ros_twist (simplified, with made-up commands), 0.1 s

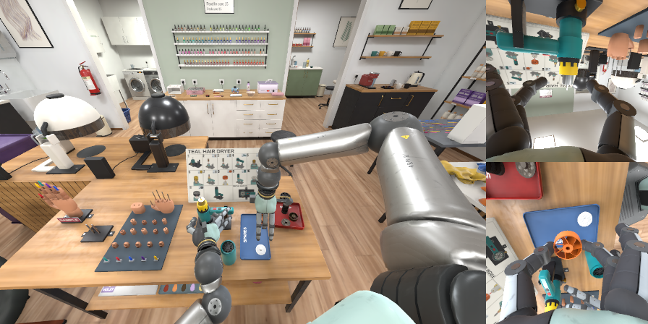R 460 -269 155, 0 0 -100, -90 43 0, 34, tips 0 -26 144, 23 78 145, 0 26 146, -23 78 145. L 557 -53 156, 93 -11 -34, 13 99 1, 61, tips 0 40 145, 23 -101 131, 0 -39 147, -23 -101 131. Base. Head -24 36. Camera 134 -37 728, 74 -32 -59, -40 -92 0

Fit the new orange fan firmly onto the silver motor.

right_twist: {linear: {x: 0.130, y: 0.056, z: 0.179}, angular: {x: -0.03, y: -0.01, z: -0.31}}
right_gripper: {position: 0.019}
right_thumb: {thumb_x: 0.000, thumb_y: 0.000, thumb_z: 0.000}
right_index: {index_x: 0.000, index_y: 0.000, index_z: 0.000}
right_middle: {middle_x: 0.000, middle_y: 0.000, middle_z: 0.000}
right_ring: {ring_x: 0.000, ring_y: 0.000, ring_z: 0.000}
left_twist: {linear: {x: 0.000, y: 0.000, z: 0.000}, angular: {x: 0.00, y: 0.00, z: 0.00}}
left_gripper: {position: 0.062}
left_thumb: {thumb_x: 0.000, thumb_y: 0.000, thumb_z: 0.000}
left_index: {index_x: 0.000, index_y: 0.000, index_z: 0.000}
left_middle: {middle_x: 0.000, middle_y: 0.000, middle_z: 0.000}
left_ring: {ring_x: 0.000, ring_y: 0.000, ring_z: 0.000}
cmd_vel: {linear: {x: 0.000, y: 0.000}, angular: {z: 0.00}}
head: {pan: 0.00, tilt: 0.00}
